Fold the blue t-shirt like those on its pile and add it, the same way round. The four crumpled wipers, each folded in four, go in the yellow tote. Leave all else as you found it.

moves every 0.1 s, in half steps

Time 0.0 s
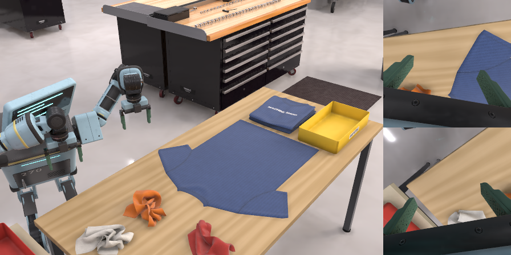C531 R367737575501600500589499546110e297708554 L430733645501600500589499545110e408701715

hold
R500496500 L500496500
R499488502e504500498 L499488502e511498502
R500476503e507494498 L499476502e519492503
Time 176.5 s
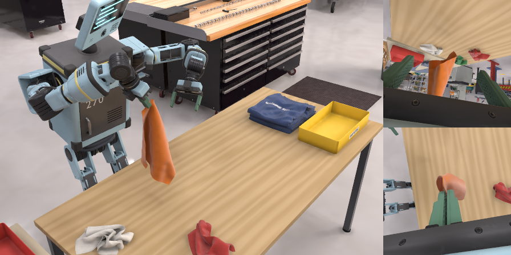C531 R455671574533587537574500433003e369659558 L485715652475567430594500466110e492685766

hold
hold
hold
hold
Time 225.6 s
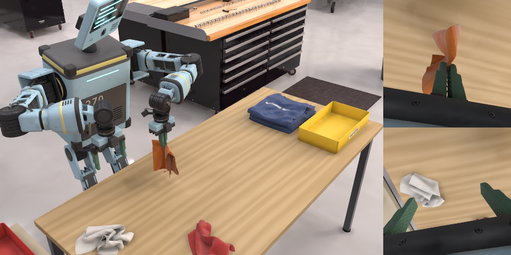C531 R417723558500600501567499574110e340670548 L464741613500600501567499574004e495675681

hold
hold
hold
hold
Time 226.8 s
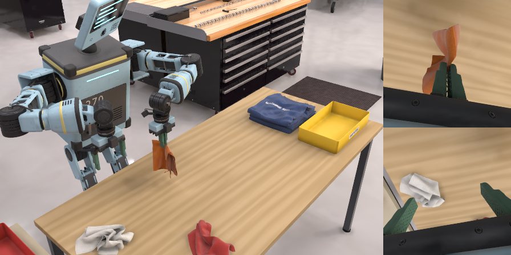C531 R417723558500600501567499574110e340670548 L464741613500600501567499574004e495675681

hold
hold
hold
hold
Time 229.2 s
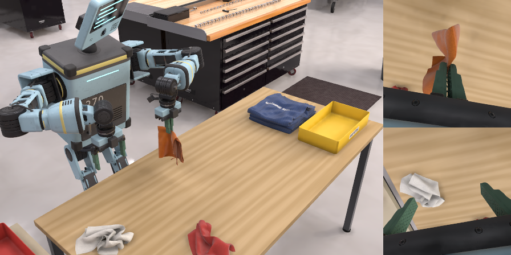C531 R417723558500600501567499574110e340670548 L471724614500600501567500574004e496668685

B500502499
B500504499
B500506498
B500509497
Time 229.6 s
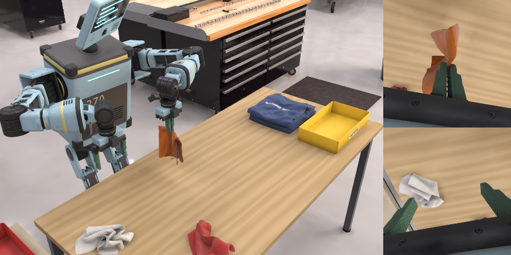C531 R418723559500600501568499574110e341670549 L472724615500600501568500574004e497668686

B499511496
B499512496
B499514496
B500516495
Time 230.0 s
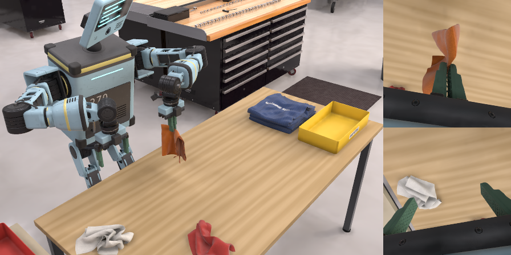C531 R420723563500600501569499573110e343670554 L475724618500600501569499573004e501668689

B500518494
L502500501 B499520494
B499522493
B499523492
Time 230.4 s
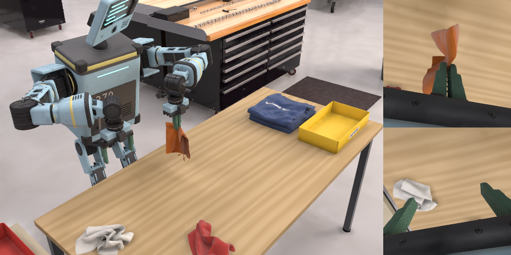C531 R424723569500600501570499571110e346670560 L480724623500600501570500571004e507668693

B499524492
B499526492
B499528491
B499530490
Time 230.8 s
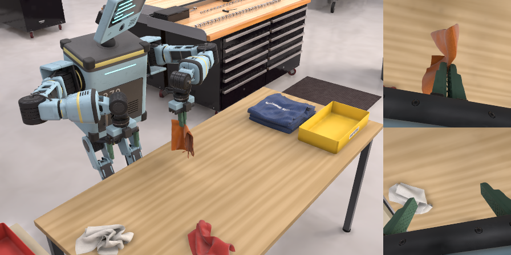C531 R429723576500600501572499569110e351670570 L486724628500600501572499569004e514668698

B499531490
B499532490
B499533489
B499535489
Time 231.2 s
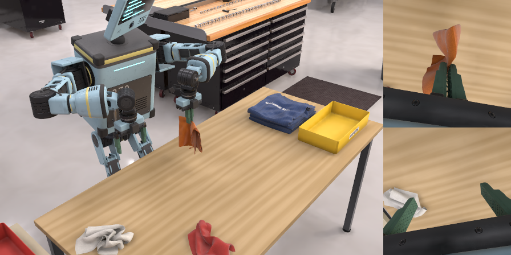C531 R435723585500600501574499567110e357670580 L494724635500600501574499567004e524668703

B499536488
L502500501499500502500 B499537488
B498538488
B498538488
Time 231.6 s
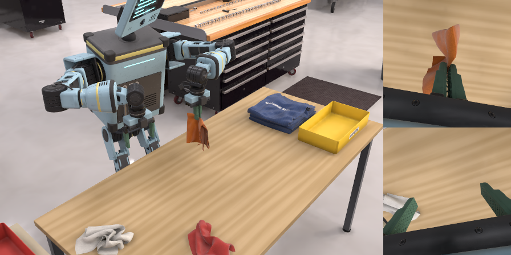C531 R442723595500600501576499564110e364670593 L503724643500600500576500565004e536668710

B499539487
B499540487
B499540487
B499540487
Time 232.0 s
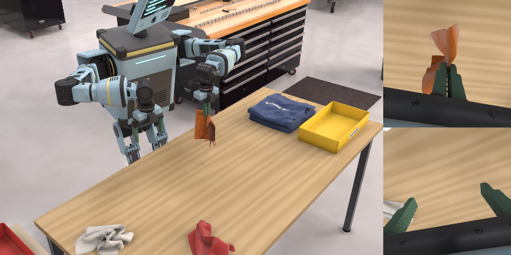C531 R451723605500600501579499561110e372670606 L513724651500600500579500561004e549668716

B499541487
B498541487
B498541487
B499541487
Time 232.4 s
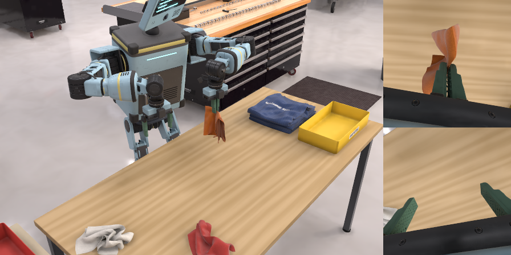C531 R460723615500600500581499558110e381670619 L524724659500600500581500558004e562668723

B499542486
B499541486
B498540487
B498540487
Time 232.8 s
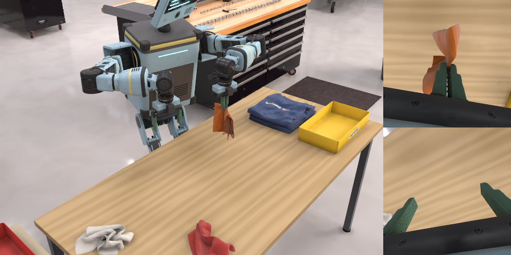C531 R469723625500600500584499555110e391670632 L535724665500600500583500555004e576668728

B499540487
B499539487
B499539488
B499538488
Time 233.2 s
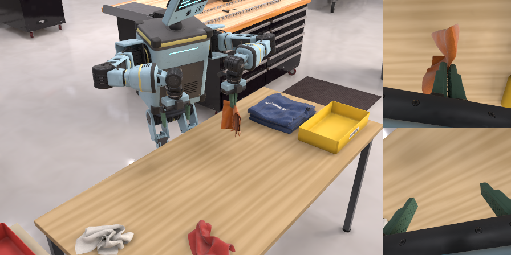C531 R478723634500600500586499552110e400670644 L546724672500600500586500552004e589668733

B499537488
B498536488
B498535489
B499534489
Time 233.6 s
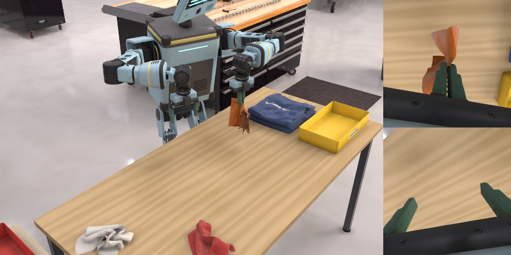C531 R487723642501600500587499549110e410670655 L556724677500600500587500549004e601668737

B499532490
B499531490
B499530490
B499529491
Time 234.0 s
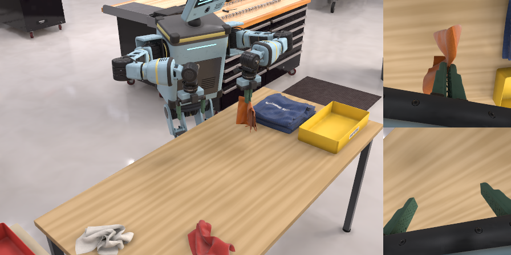C531 R495723648501600500589499546110e418670664 L565724682500600500589500546004e612668740

B499527491
B499525492
B499523492
B499522493
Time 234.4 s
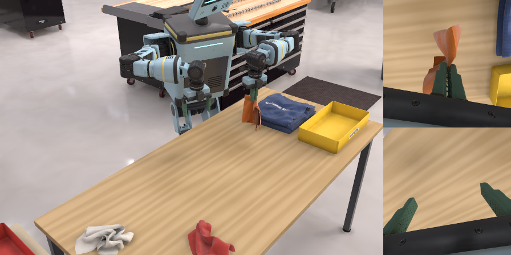C531 R501723653500600500590499544110e425670671 L572724685500600500590500544004e621668742

B499520494
B500518494
B500517494
B499515495
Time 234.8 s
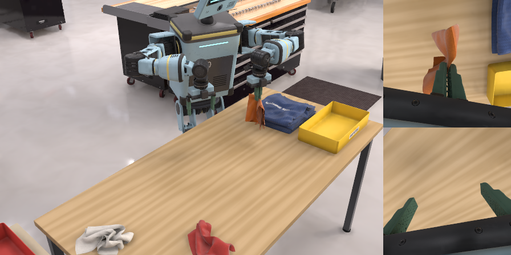C531 R506723656501600500591499542110e430670676 L577724687500600500591500542004e627668744

B499513496
B500510497
B500508497
B500507498
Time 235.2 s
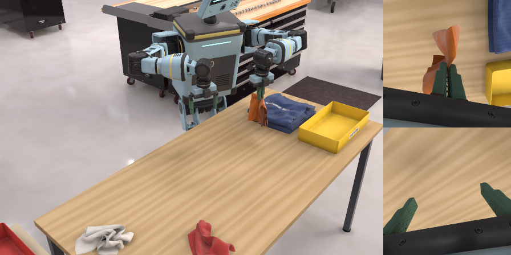C531 R508723658500600500591499541110e434670679 L580724688500600500591500542004e631668744

B500505499
B500503499
hold
hold
